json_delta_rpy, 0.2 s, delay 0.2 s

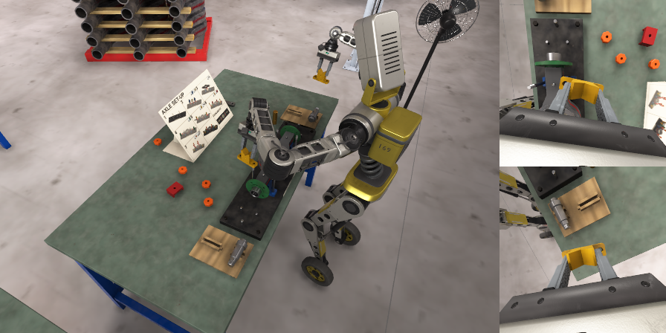R 464 -373 1043, 0 30 -96, 100 1 0, 44. L 370 384 1045, 0 29 -96, 100 0 0, 44. Base. Camera -205 1065 1933, 43 -52 -74, -77 -64 1

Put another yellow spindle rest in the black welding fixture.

{"right": {"position": {"x": -0.5, "y": -0.6, "z": 0.1}, "grip": 0.31}, "left": {"grip": 0.31}, "base": {"forward": 1.5, "left": 0.1, "turn_left": 4.0}}
